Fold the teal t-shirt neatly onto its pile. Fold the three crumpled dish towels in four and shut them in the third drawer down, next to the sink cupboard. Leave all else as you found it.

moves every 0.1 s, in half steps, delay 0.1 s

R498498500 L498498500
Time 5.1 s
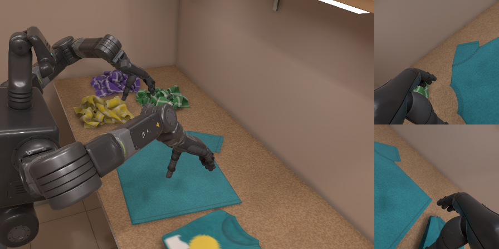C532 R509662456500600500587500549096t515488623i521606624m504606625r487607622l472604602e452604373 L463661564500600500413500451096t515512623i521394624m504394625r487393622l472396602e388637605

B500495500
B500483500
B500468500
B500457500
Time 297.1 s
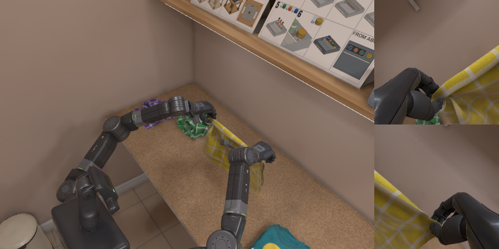C542 R568735457525594523569466564000t517543622i521558625m504558624r488554622l472556610e521723356 L521735518528594518421534449000t517456622i521441625m504444624r487446621l472444609e414729499

hold
hold
hold
R498498498
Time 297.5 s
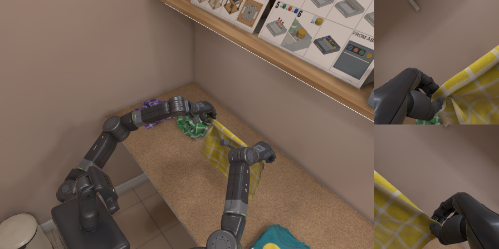C542 R569735457525594524569466564000t517543622i521558625m504558624r488554622l472556610e521723356 L521735518528594519421534449000t517456622i521441625m504444624r487446621l472444609e414729499

hold
hold
hold
hold
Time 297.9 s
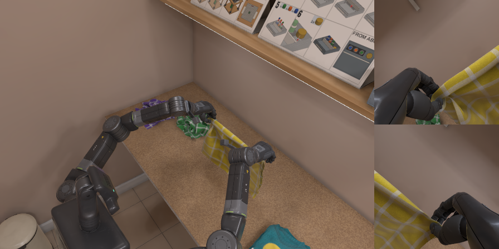C542 R569735457525594524569466564000t517543622i521558625m504558624r488554622l472556610e521723356 L520735518528594519421534449000t517456622i521441625m504444624r487446621l472444609e414729499

hold
hold
hold
hold
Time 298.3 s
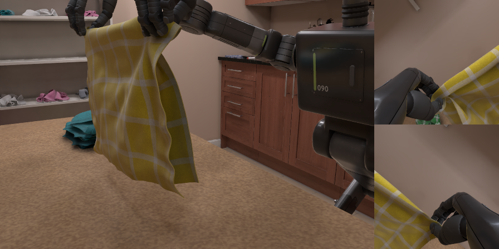C516 R449500429473594479425466443000t517543622i521558625m504558624r488554622l472556610e506488524 L491500363470594484584534543000t517456622i521441625m504444624r487446621l472444609e598493372

R506514504 L506514504500500502500
R512530508498500502500 L512530506
R514538510e494512526 L514538508498500502500
R514536510498500502500 L516536510498500504500e518514484
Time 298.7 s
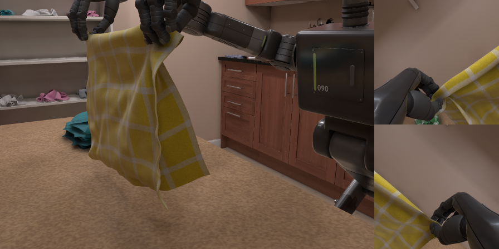C516 R450503430472594479425465443000t517543622i521558625m504558624r488554622l472556610e505490526 L491504364469594484583534543000t517456622i521441625m504444624r487446621l472444609e600496370

R516536512498500502500 L518538510
R520538512498500502500 L520536512498500502500
R522544514500500502500 L522544512498500502500
R520542514500500502500 L522540514
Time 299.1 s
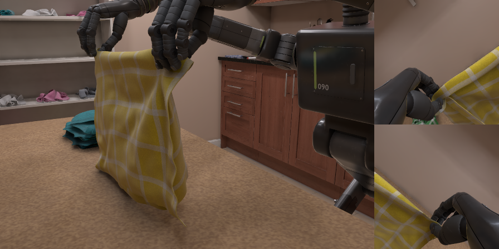C516 R453512432471593477426463444000t517543622i521558625m504558624r488554622l472556610e504492533 L495512366468593483583537543000t517456622i521441625m504444624r487446621l472444609e605500366

R526540518498500502500 L526540516500500502500
R532542520498500502500 L532540520
R536542524498500502500 L536542522498500502500
R538544526498500502500 L538544524498502504500
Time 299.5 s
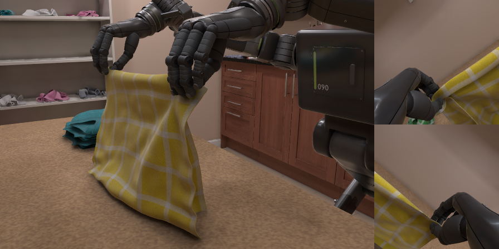C516 R458522435469592476427461444000t517543622i521558625m504558624r488554622l472556610e503496539 L500522369466592482582539543000t517456622i521441625m504444624r487446621l472444609e610505363

R542546528 L542546526e536520484
R544546528500500502500 L546546528500500502500e530516488
R546546530498500502500 L548544530498500502500t500492497
R548546532498500502500 L550546530498500502500
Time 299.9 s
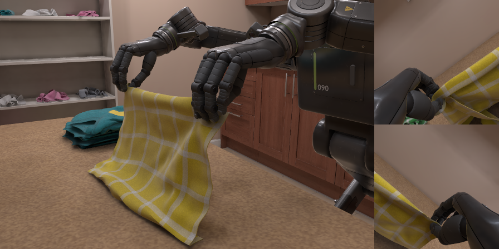C516 R467532441467591475427459445000t517543622i521558625m504558624r488554622l472556610e503502546 L509532375463591481581541542000t517456622i521441625m504444624r487446621l472444609e617509359

R548546532498500502500e504518528 L548546530
R546546530498500502500 L548548530500500502500
R546546528500500502500 L546546528500500504500l500501500
R544550528500500502500 L544548528
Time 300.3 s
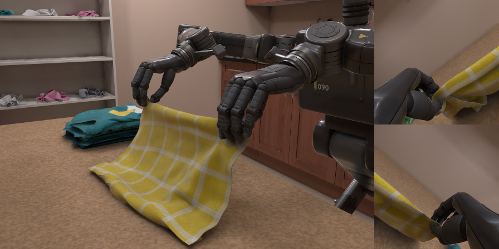C516 R477542447465590473428456446000t517543622i521558625m504558624r488554622l472556610e504507553 L519542381461590480580543541000t517456622i521441625m504443624r487446621l472444609e624515357

R542544526 L542544526498500502500
R540544528498500502500 L542542526
R540542526 L540540526e514516498
R538540524e502518510 L538540524
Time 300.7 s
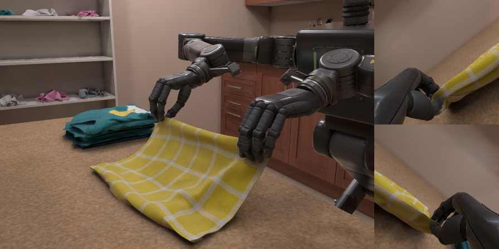C516 R486552453464589472429454446000t517543622i521558625m504558624r488554622l472556610e504513557 L528553387460589479579545541000t517456622i521441625m504443624r487446621l472445609e629521357

R536536524500500500500e502512510 L536536522500500502500
R534532522500500502500 L536532522
R532532522500500502500 L534532520498500502500
R530530520 L532530520498500500500
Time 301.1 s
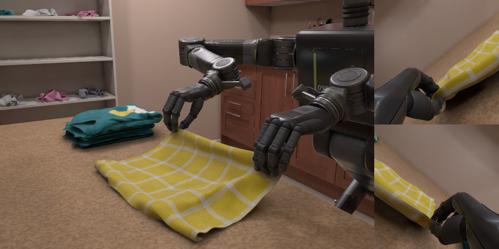C516 R494561458463589472429454446000t517543622i521558625m504558624r488554622l472556610e505517559 L536561392459589479579546541000t517456622i521441625m504443624r487446621l472445609e632525356

R530528520502500496500 L530528518502500494500
R528524518506500492500 L528524516506500490500
R526522516508500490500m500496499 L526522516506500488500
R524522514510500488500 L524520516506500488500
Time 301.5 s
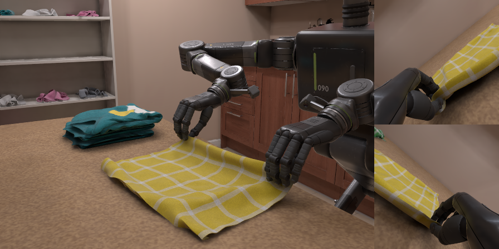C516 R500567461464589472429455446000t517543622i521558625m504558624r488554622l472556610e505521561 L542567395461590480580544541000t517456622i521441625m504443624r487446621l472445609e634529356

R514512510 L514512510
L506504504e498494500
R502498502
hold
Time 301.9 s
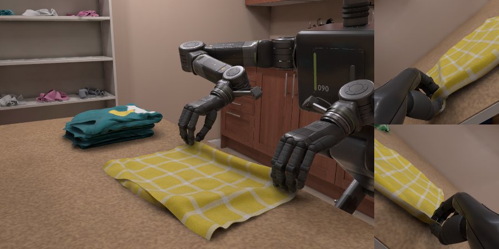C516 R504571464470593477426462444000t517543622i521558625m504558625r488554622l472556610e505521561 L546571398466593483582538542000t517456622i521441625m504443624r487446621l472445609e634529356

hold
R504498502502500496500 L504496502502500494500
R506498504506500492500t500506498i500495498m500498499r500502500l500502500 L506496502504500492500t500496499i499507498m501500500r500498500l500498500
R506496506506500492500t499497501i500499500m500501500r500505500l500505500 L508498504504500492500t499505501i500502499m500498501r500495500l500495500
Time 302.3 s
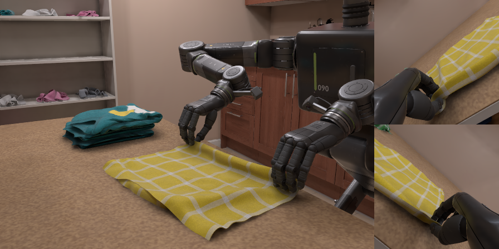C516 R504571464471593478426464444000t517543622i521558625m504558625r488554622l472556610e505521561 L546571398468593483583536543000t517456622i521441625m504443624r487446621l472445609e634528356

R508496506506500492500t498490502i500502500m500503500r500507500l500506500 L508498504506500490500t498511502i500498500m500496501r500493500l500493500
R508498506506500492500t498487502i500506500m500506500r500508500l500508500 L508498504506500490500t498514502i500495500m500493501r500492500l500492500
R506498504506500492500t499492501i500503500m500502500r500503500l500503500e498482498 L508498504504500490500t499509502i500496501m500497501r500496500l500496500
R506498504506500492500t500492500i500507500m500506500r500506500l500507500 L508498504504500490500t500508501i500494500m500494500r500494500l500493500
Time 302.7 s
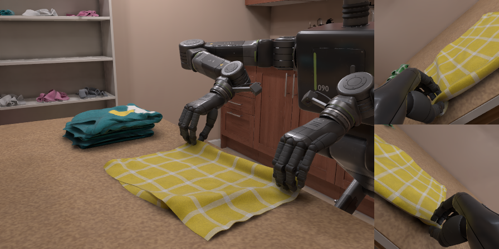C516 R505571465477596482424471442011t515534624i521560625m504561625r488561621l472563610e505519561 L547571399475596487585528544012t515466624i521439625m504439625r487439621l472437609e633526356

R508498504508500492500t500497500i500502500m500502500r500503500l500503500 L506498504506500490500t500503500i500498500m500497500r500497500l500497500
R508498504508500490500t500493500i500507500m500507500r500507500l500507500 L508498504506500492500t500506500i500494500m500493500r500493500l500493500
R506496504506500490500t500497500i500503500m500502500r500503500l500503500 L508498504504500492500t500502500i500498500m500498500r500498500l500498500
R506498506506500492500t500493500i500507500m500507500r500507500l500507500 L508498504504500490500t500507500i500494500m500494500r500494500l500494500
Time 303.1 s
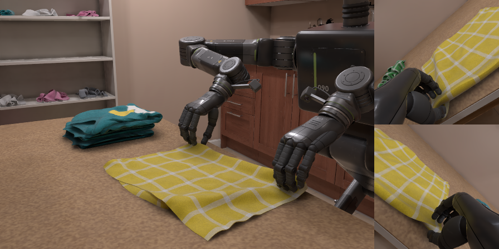C516 R507571466484598488422479441024t515527624i521566625m504566625r488567622l472569610e505516560 L549571400482598491587520545024t515473624i521434625m504433625r487433621l472431609e633525356

R506498506506500494500 L506498504504500490500t500507500i500495500m500495500r500495500l500495500
R506498504504500496500 Lt500508500
hold
R502498500
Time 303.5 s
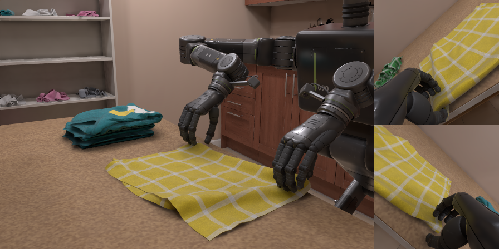C516 R508571467489599492421486440037t515521624i521573625m504573625r488573622l472575610e505515560 L550571400488599493588514545037t515480624i521427625m504427625r487427621l472425609e632524356

Lt499502500
Lt499501500
Lt499500500
hold
Lt500499500
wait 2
R504474502t500497500i500503500m500502500r500503500l500503500 L504474502t500501500i500498500m500498500r500498500l500497500
R504450504500498500500m500503500 L506450504500502500500t500502500i500497500m500497500r500497500l500496500
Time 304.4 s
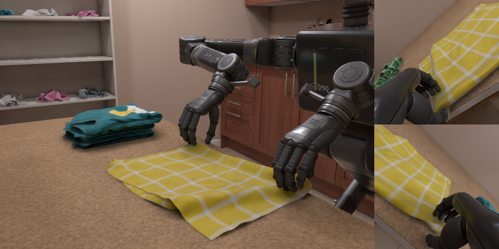C516 R508571467489599492421486440037t515521624i521573625m504573625r488574622l472575610e505515560 L550571400488599493588514545039t515481624i521427625m504427625r487426621l472425609e632524356

R504446504500492498500t500497500i500503500m500503500r500503500l500503500 L504446504500508500500i500497500m500497500r500497500
R500454500502484498500t500498500i500502500m500502500r500502500l500502500 L502454504502516498500t500502500i500498500m500498500r500497500e518470498
R492456496504476498500t500498500 L496456506502524496500t500502500i500498500l500499500
R484456492504470498500t500498500i500502500m500502500r500502500l500502500 L492456510500530496500t500502500i500498500m500498500l500498500
